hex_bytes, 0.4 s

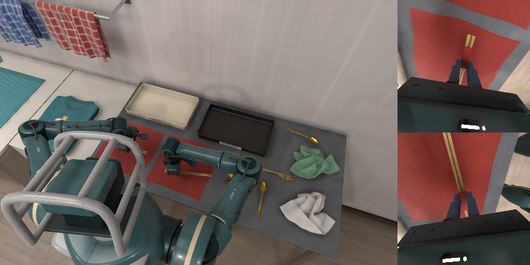R -125 1065 507, 1 100 0, -14 0 -99, 16. L -333 1060 627, 4 99 10, -34 11 -93, 16. Base. Camera 1122, -2 83 56, 100 3 0

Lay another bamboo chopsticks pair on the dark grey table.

6FA7B481E7F6810980E807928DA801800800800E7D800800800
